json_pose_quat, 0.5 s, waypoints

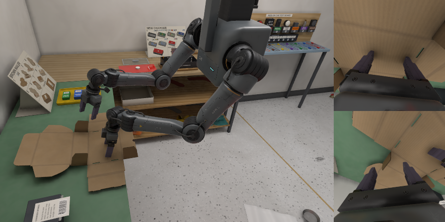R 669 -118 950, 32 5 -95, -68 71 -18, 74. L 585 51 838, 27 0 -96, 0 100 0, 83. Base. Camera 547 899 1632, -24 -79 -56, -96 26 5
{"right": {"position": [0.669, -0.118, 0.950], "rotation": [0.158, -0.376, 0.912, -0.036], "gripper": 0.074}, "left": {"position": [0.585, 0.051, 0.838], "rotation": [0.135, -0.002, 0.991, 0.000], "gripper": 0.083}, "base": [0.000, 0.000, 0.000]}

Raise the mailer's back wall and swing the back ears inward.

{"right": {"position": [0.700, -0.109, 0.937], "rotation": [0.107, -0.527, 0.842, -0.053], "gripper": 0.080}, "left": {"position": [0.578, 0.053, 0.826], "rotation": [0.130, -0.002, 0.992, 0.000], "gripper": 0.084}}
